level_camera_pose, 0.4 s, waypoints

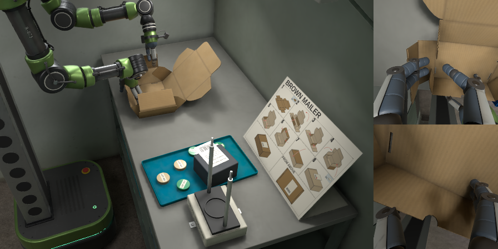R -248 991 1323, -1 99 11, 71 8 -70, 126, tips 0 -75 145, 12 74 146, -12 76 145. L -157 884 1466, 1 100 5, 28 5 -96, 26, tips 0 22 146, 12 -21 146, -12 -21 146. Base. Camera 1814, 0 66 75, 100 0 0
R438748581499599511571508430126t500500500i500500500m500500500 L461721617501600505528505404026t500500500i500500500m500500500 B500500500

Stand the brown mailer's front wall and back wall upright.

R437751580495599515570514430118t500503501i500500501m500479507 L464736617499600505528505404026t500501500
